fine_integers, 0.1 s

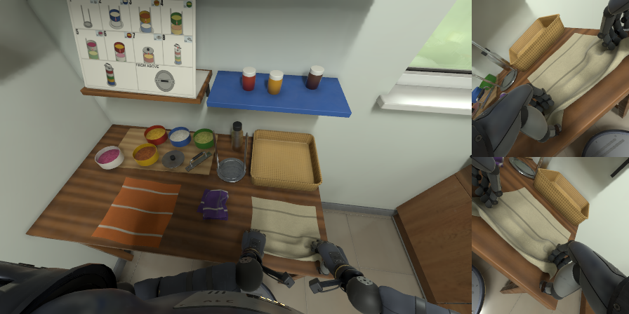R 276 -257 17, -1 0 -100, 99 13 -1, 43, tips 15 19 124, 21 80 124, 4 74 125, -12 74 121, -28 76 109. L 280 -43 16, -1 0 -100, -99 15 1, 41, tips 15 -19 125, 21 -75 125, 4 -75 125, -13 -74 121, -28 -76 109. Base. Head 8 52. Camera 124 10 751, 61 9 -79, 14 -99 0
27643,-25689,1661,-20649,-23600,64,4280,1521,1925,12443,2055,7978,12388,378,7432,12501,-1223,7406,12145,-2754,7628,10924,28029,-4335,1630,20470,-23779,-84,4088,1525,-1871,12470,2126,-7455,12537,406,-7463,12550,-1273,-7420,12147,-2796,-7565,10944,0,0,0,1403,9079

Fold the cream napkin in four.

27351,-25745,1649,-20647,-23603,69,4027,1520,1953,12450,2056,7532,12521,372,7517,12491,-1208,7502,12132,-2788,7732,10955,27737,-4391,1621,20465,-23778,-80,4089,1532,-1882,12477,2131,-7417,12529,409,-7546,12497,-1267,-7534,12132,-2771,-7670,10937,-3,0,1,1423,9080
